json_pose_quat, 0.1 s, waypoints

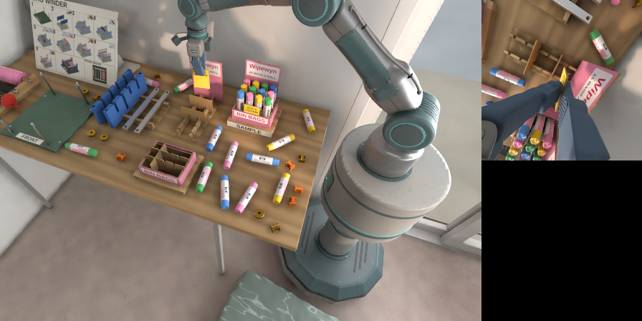R 714 -106 167, 1 0 -100, 20 -98 0, 2. Base. Camera 293 681 827, 18 -56 -80, -94 -34 2
{"arm": {"position": [0.714, -0.106, 0.167], "rotation": [0.000, 0.995, 0.099, 0.005], "gripper": 0.002}, "base": [0.000, 0.000, 0.000]}

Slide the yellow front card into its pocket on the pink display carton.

{"arm": {"position": [0.713, -0.061, 0.167], "rotation": [0.006, 0.897, 0.442, 0.007], "gripper": 0.000}}
